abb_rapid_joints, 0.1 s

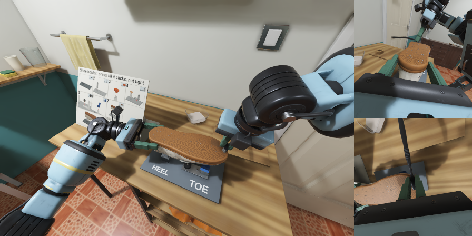R joints 144 48 -100 130 -90 82 110, 441 -177 167, 30 3 -95, -45 -88 -17, 12. L joints 70 21 -31 85 -58 77 -70, 514 34 141, -24 -97 -1, -97 24 -2, 74. Torso joints 355. Base. Camera 215 -7 467, 77 -7 -64, -8 -100 0
T_ROB_R: MoveAbsJ [144.0,48.3,-99.9,130.2,-90.1,81.6,110.3], vmax, fine, tool0;
T_ROB_R: g_MoveTo 11.8;
T_ROB_L: MoveAbsJ [70.4,21.5,-30.7,85.1,-58.4,77.0,-70.3], vmax, fine, tool0;
T_ROB_L: g_MoveTo 74.1;
Set_torso [355.4];
Set_base [0.0,0.0,0.0];

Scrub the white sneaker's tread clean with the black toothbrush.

T_ROB_R: MoveAbsJ [143.7,46.3,-99.4,129.5,-89.9,81.4,111.5], vmax, fine, tool0;
T_ROB_R: g_MoveTo 0.0;
T_ROB_L: MoveAbsJ [70.0,21.7,-30.6,85.8,-58.9,75.7,-69.9], vmax, fine, tool0;
T_ROB_L: g_MoveTo 66.0;
Set_base [-0.2,0.1,0.0];
